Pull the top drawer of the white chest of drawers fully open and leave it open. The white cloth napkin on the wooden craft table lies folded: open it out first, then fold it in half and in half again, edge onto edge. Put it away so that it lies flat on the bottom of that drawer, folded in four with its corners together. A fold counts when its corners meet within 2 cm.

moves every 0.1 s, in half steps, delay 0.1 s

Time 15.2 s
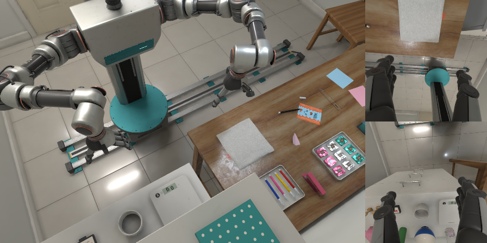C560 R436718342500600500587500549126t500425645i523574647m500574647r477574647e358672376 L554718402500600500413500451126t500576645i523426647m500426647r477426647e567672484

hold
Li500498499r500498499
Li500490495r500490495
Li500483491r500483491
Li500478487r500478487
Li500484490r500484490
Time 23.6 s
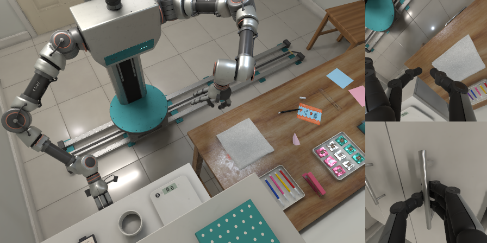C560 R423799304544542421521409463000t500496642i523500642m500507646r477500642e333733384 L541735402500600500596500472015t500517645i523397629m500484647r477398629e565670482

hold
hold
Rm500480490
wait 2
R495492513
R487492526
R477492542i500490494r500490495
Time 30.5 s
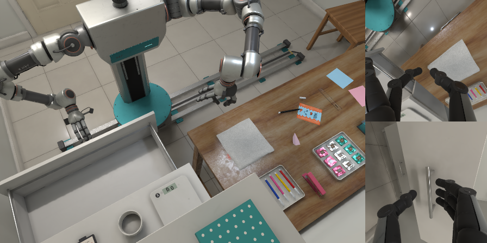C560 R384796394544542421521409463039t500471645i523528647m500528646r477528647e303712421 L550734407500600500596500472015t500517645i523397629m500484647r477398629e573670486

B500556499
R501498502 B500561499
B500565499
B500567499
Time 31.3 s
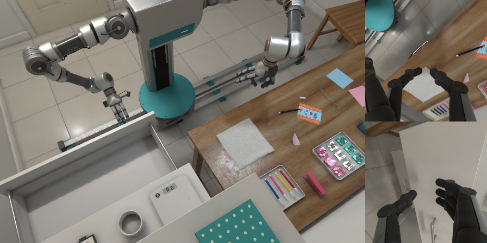C560 R430796421544542421520409463039t500471645i523528647m500528646r477528647e349712448 L596734433500600500596500472015t500517645i523397629m500484647r477398629e620670512

B500554499
B499548499
B499540499
B500531500
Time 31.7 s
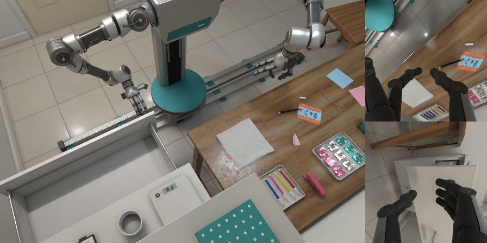C560 R451796433543542420520409463039t500471645i523528647m500528646r477528647e370712460 L617735444500600500596500471015t500517645i523397629m500484647r477398629e641670523

B500522500
B500512500
hold
hold
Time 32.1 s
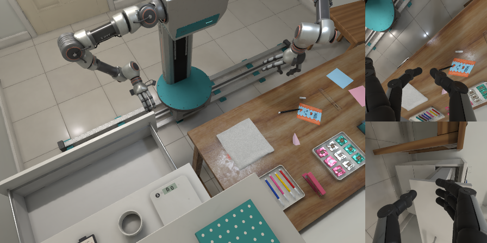C560 R460795438543542420520409463039t500471645i523528647m500528646r477528647e380712466 L626735449500600500596500471015t500517645i523397629m500484647r477398629e650670528

hold
hold
hold
hold
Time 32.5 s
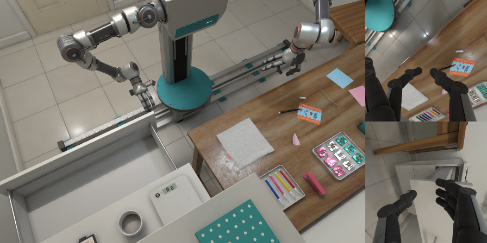C560 R460796437543542420520409463039t500471645i523528647m500528646r477528647e379712465 L626734449500600500596500471015t500517645i523397629m500484647r477398629e650670528

hold
hold
R501500496
R501498488497502503500
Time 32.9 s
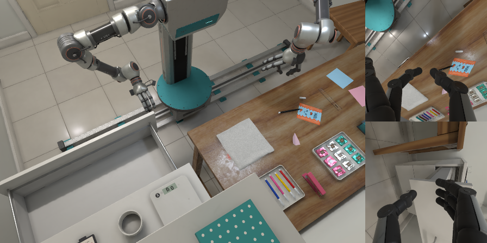C560 R460796437543542420520409463039t500471645i523528647m500528646r477528647e379712465 L626734449500600500596500471015t500517645i523397629m500484647r477398629e650670528

R502498474496504509500
R506496458493506513500
R508494444491506518500
R508492434492508523500
